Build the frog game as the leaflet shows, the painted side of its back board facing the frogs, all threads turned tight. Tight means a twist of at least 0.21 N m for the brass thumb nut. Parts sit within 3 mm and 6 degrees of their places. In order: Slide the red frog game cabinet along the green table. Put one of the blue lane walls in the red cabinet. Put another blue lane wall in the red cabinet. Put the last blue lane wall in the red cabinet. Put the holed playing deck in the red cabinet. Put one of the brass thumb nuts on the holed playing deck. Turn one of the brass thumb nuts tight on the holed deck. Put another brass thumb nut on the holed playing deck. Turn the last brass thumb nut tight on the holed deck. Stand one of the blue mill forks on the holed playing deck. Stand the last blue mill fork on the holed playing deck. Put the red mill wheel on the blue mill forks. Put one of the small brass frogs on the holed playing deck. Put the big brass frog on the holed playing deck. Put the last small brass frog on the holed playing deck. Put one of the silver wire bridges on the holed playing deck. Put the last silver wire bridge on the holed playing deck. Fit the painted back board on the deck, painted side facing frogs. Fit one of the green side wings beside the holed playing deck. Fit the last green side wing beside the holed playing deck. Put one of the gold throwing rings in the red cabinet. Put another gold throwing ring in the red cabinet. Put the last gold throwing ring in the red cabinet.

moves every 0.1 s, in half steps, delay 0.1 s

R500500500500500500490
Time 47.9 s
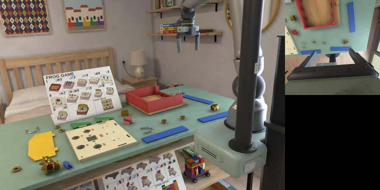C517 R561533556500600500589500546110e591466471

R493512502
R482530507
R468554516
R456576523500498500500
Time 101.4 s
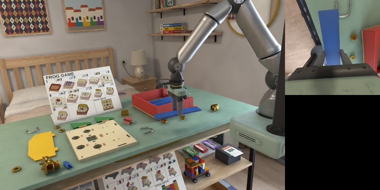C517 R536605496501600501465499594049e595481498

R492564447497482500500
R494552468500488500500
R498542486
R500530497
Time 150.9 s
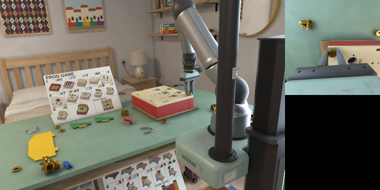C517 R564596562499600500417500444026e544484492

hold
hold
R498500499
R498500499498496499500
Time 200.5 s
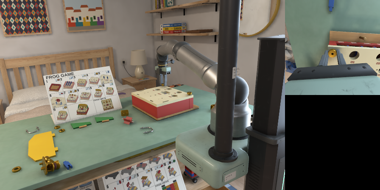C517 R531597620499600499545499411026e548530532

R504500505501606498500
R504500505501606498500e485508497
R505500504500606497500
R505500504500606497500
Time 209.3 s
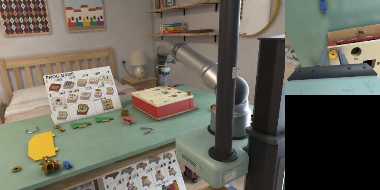C517 R531597620500600500561500421036e548531532

R502500501500394500500
R498500499500394500500
R500500500500394500500
R502500501500396500500
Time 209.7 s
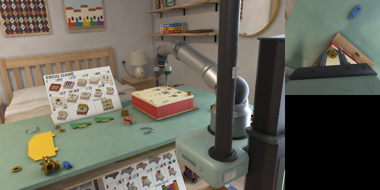C517 R531597620500600500600500491036e550530532

R500500500500396500500
R498500499500394500500
R501500498500394500500e502498501
R502500501500394500500
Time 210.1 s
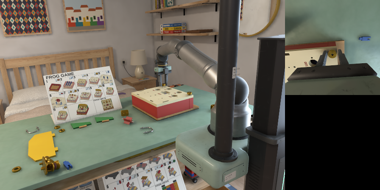C517 R531597620500600500575500566036e552529533

R500500500500394500500
R500500500500394500500
R500500500500394500500
R500500500500394500500
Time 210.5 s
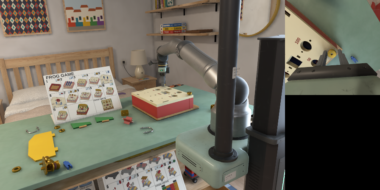C517 R531597620500600500503500600036e554529533

R500500500500396500500
R500500500500396500500
R500500500500394500500
R500500500500394500500
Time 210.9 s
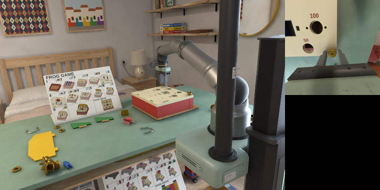C517 R531597620500600500430500571036e556529534

R498500499500396500500
R500500500500430500500
hold
R500500500500496500500
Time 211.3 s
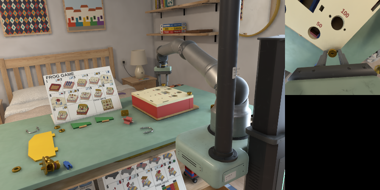C517 R531597620500600500404500527036e557529534

R500500500500500500479
hold
hold
hold
R500500500500504500500
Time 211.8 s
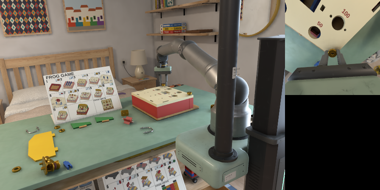C517 R531597620500600500404500527027e557529534

R500500500500536500500
R500500500500580500500
R500500500500602500500
R500502500500604500500
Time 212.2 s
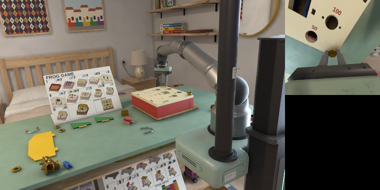C517 R531597620500600500422500563027e556529534

R499502502500606500500
R499502502500606500500
R499502502500606500500
R498502503501606498500
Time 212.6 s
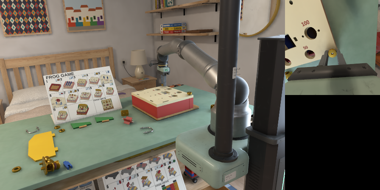C517 R531597620500600499492500600027e555529533

R498502503501604498500
R498502503500606500500
R499502504502606501500
R498502506502606501500
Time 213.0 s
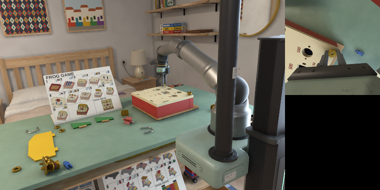C517 R531597619500600499567500574027e552529533

R498502506500606500500
R501502506500606500500
R501502506501606498500
R501502506501606498500
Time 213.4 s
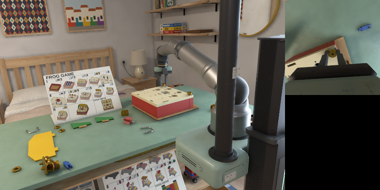C517 R531597620500600499600500502026e551530532

R501502506503606500500
R501502506501606498500e485506494
R502502504501606498500
R502502504501606498500
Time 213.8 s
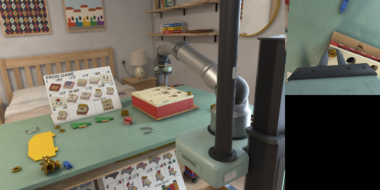C517 R531597620499600499570500428026e548530532

R502502504501606498500
R502502504501606498500
R502502504501606498500
R502502504501606498500
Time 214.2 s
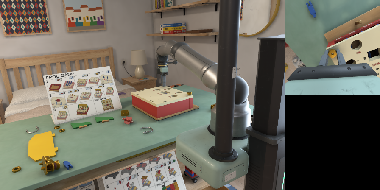C517 R531597620499600500496500400026e546531531

R503502502500606497500
R503502502498602499500
R503502502500568500500
R503502502500528500500
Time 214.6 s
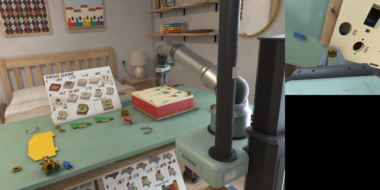C517 R531597620500600500428500431026e545532531

hold
hold
R500500500500500500500
hold
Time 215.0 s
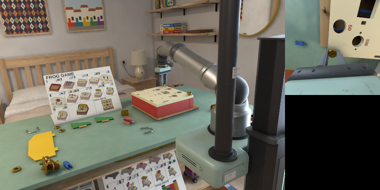C517 R531597620500600500423500436026e545532531

hold
hold
R502500501500500500510
hold
R500500500500498500500
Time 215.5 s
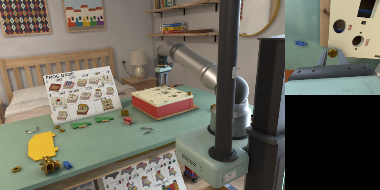C517 R531597620500600500423500436036e545532531

R500502500500470500500
R500502500500426500500
R502500501500400500500
R500498500500394500500
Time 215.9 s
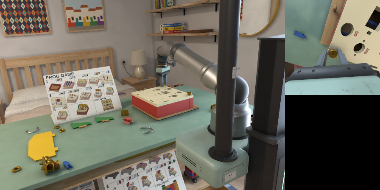C517 R531597620500600500461500408036e546532531

R500500500500394500500
R500500500500396500500
R500500500500396500500
R500500500500394500500
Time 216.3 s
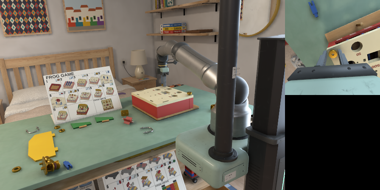C517 R531597620500600500540500408036e548531532

R500502500500394500500
R500500500500394500500
R500500500500394500500
R500500500500394500500
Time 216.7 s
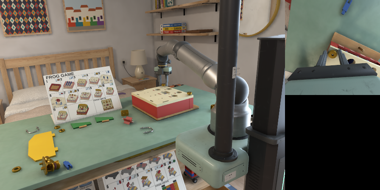C517 R531597620500600500594500467036e550530532

R502500501500394500500
R500500500500396500500
R500500500500396500500
R500500500500394500500
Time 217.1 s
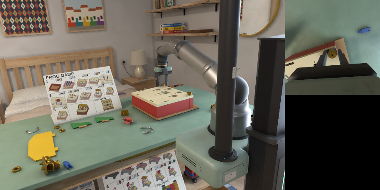C517 R531597620500600500589500545036e552529533

R500500500500394500500
R500500500500394500500
R500500500500394500500
R500500500500394500500
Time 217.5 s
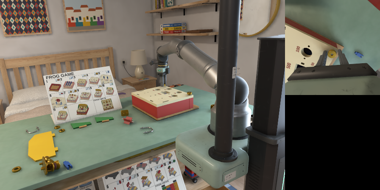C517 R531597620500600500527500596036e555529533

R500500500500394500500
R500500500500394500500e502500501
R500500500500396500500
R498500499500396500500
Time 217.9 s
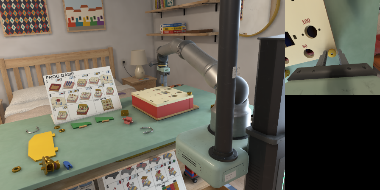C517 R531597620500600500449500586036e556529534

R502500501500394500500
R500500500500394500500
R500502500500422500500
R500500500502466501500
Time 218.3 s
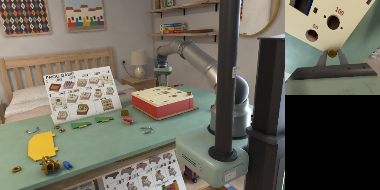C517 R531597620500600500405500530036e557529534

hold
R500498500500500500479
R500500500
hold
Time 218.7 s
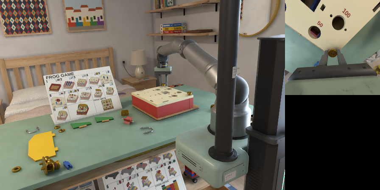C517 R531597620500600500404500526027e558529534

hold
R500500500500502500500
R500500500500530500500
R500500500500572500500
R500500500500598500500
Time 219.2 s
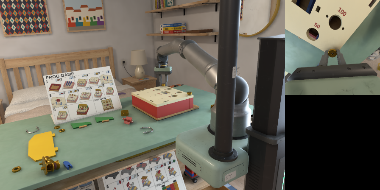C517 R531597620500600500414500551027e557529534

R500500500500604500500
R499502502500606500500
R499502502500606500500
R499502502500606500500
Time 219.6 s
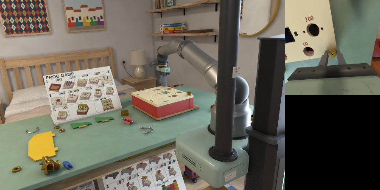C517 R531597620500600500478500598027e555528533

R498502503500604500500
R498502503500604500500
R496502505500606500500
R496502505500606500500
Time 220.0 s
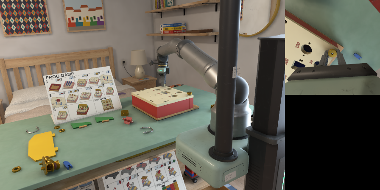C517 R531597619500600499555501583027e553529533

R498502506502606501500
R499502504503606500500
R499502504501606498500
R501502506500578500500
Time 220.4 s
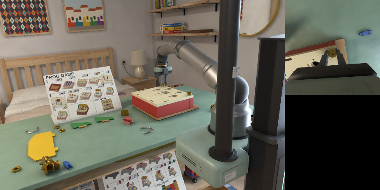C517 R531597619500600499599500517026e551529532

R501502506502534501500
hold
hold
R501502506501522498500
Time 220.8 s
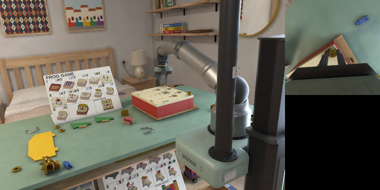C517 R531597619500600499600500501026e551529532

R501502506501544498500
R501502506503552500500
R501500506503552500500
R501500506500552500500
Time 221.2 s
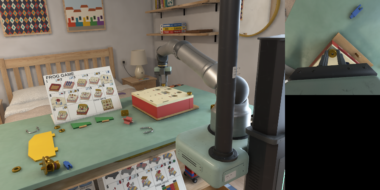C517 R531597619500600499594500465026e550529532

R501500506500554500500
R502500507501554498500
R502500507503552500500
R502500504503552500500
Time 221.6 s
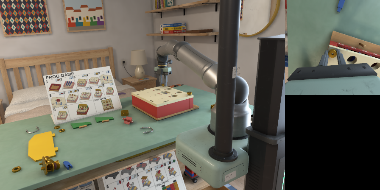C517 R531597620499600499572500430026e549530532

R502500504501552498500
R502500504501552498500
R504500505501552498500
R504500505501554498500
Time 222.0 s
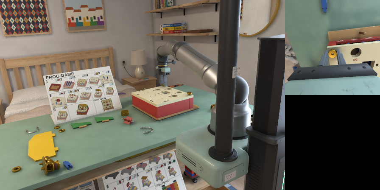C517 R531597620499600499539500408026e548530532

R502500504501554498500
R502500504501552498500
R502500504501552498500
R502500504501554498500
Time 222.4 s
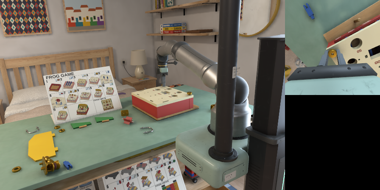C517 R531597620500600500499500400026e547530531

R502500504500554500500
R502500504500554500500
R502500504501552498500e491508499
R499500502500486500500
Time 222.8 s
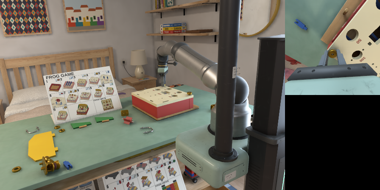C517 R531597620500600499460499408028e546531531

hold
hold
hold
hold
R504498501500526500500
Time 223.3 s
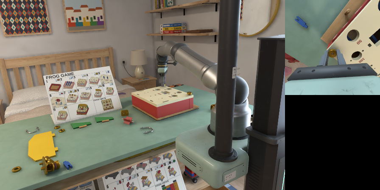C517 R531597620500600499475499403026e546532531

R506498502501554498500
R505496504501564498500
R502496504500560500500
R502498504502538501500
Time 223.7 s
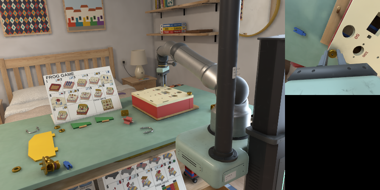C517 R531597620500600499442499419028e546532531

R502498504503514500500
hold
hold
R500500500500500500500
hold
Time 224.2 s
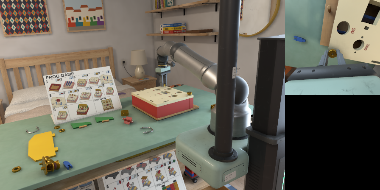C517 R531597620499600500433499426026e545531531

hold
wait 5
R500500500500500500511
hold
hold
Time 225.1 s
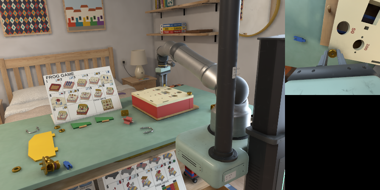C517 R531597620499600500433499426037e545531531

hold
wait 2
R502480501501500498500
R503460502
R502448501
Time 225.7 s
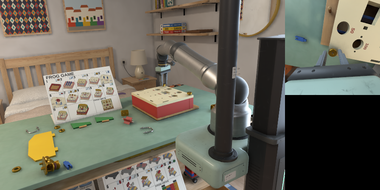C517 R531593620500600500433500426037e546530531

R502450501
R502458501
R500472500
R500488500
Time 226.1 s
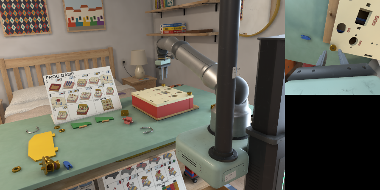C517 R532584620500600500433500426037e548529531

R500496500
hold
hold
R479506492499494504503
R454514481496486509500
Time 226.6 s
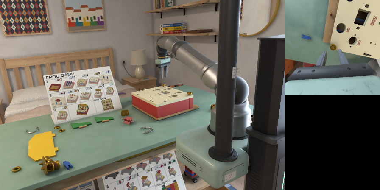C517 R531583620500600500433500426039e548528531

R430518471494476515500
R419520465495468521500
R418512463494460525500
R429504468494458528500
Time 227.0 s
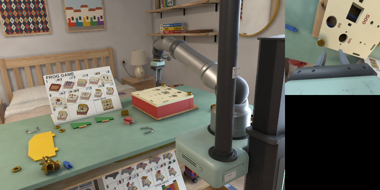C517 R515587613487599495451489414040e543527528

R447500478497464525500
R457498481497472520500
R471498486497480515500
R481498491497488510500
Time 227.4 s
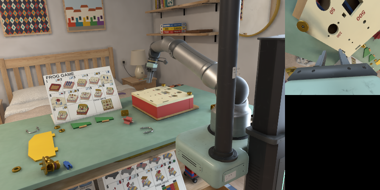C517 R503587608473595487477480405040e544528529

R491500496499494504500
hold
hold
hold
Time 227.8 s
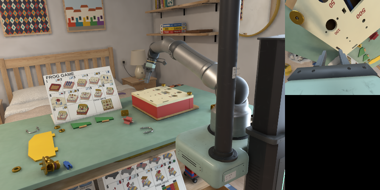C517 R502587608470594485482479404040e544528529

B500498500
B500492500
B500483500
B500473500
B500465500
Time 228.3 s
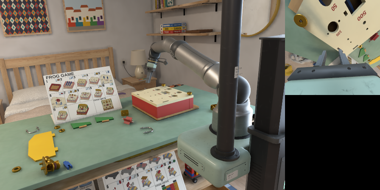C517 R506587610470594485482479404040e550528533

B500458500
B500451500
B500445499
B500440499
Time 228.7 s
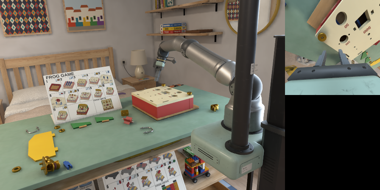C517 R524587619470594485481479404040e569528543

B500437500
B500434500
B500433500
B500433500
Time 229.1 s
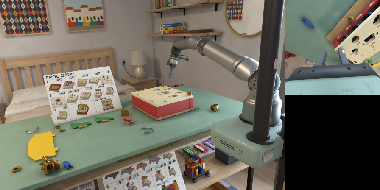C517 R550587633470594485481479404040e595528556

B500434500
B500436500
B500439500
B500443500
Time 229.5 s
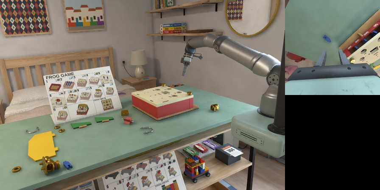C517 R576587646470594485481479404040e621528569

B500449499
B500456499
B500463500
B500471500
